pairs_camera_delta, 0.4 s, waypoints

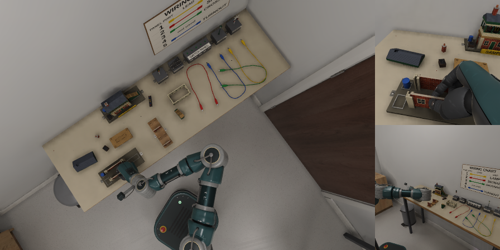R -330 236 1200, -50 30 81, -44 -90 5, 0, tips 16 40 124, 16 54 125, 7 45 62, -10 43 56, -22 42 51. Base. Camera 1277, 0 -10 -99

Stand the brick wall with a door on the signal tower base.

position x=+1 y=+0 z=+6 rotation rx=+0.0 ry=+0.0 rz=+0.1 thumb thumb_x=+0 thumb_y=-1 thumb_z=+0 middle middle_x=+0 middle_y=+0 middle_z=+0 ring ring_x=+0 ring_y=+0 ring_z=+0 little little_x=+0 little_y=+0 little_z=+0 | base forward=+0 left=+0 turn_left=+0.0
